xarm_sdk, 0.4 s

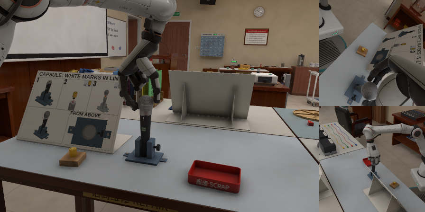R 615 7 201, 11 -33 -94, -32 88 -35, 54, tips 20 26 177, 34 102 178, 8 101 178, -14 60 80, -31 59 73. Camera 40 -477 364, 78 58 -23, 60 -80 3
arm.set_servo_cartesian([614.6, 7.3, 200.9, -159.8, -0.7, -160.3])
arm.set_gripper_position(337)
arm.move_thumb(19.7, 26.5, 176.5)
arm.move_index(33.5, 102.2, 178.5)
arm.move_middle(8.1, 101.3, 178.5)
arm.move_ring(-14.1, 60.2, 80.2)
arm.move_little(-31.1, 58.9, 72.8)

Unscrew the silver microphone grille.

arm.set_servo_cartesian([616.7, 7.0, 201.2, -159.6, 0.0, -196.4])
arm.set_gripper_position(358)
arm.move_thumb(21.4, 27.4, 176.5)
arm.move_index(33.5, 106.4, 178.4)
arm.move_middle(8.8, 105.6, 177.7)
arm.move_ring(-14.1, 57.6, 89.8)
arm.move_little(-31.1, 57.8, 81.5)
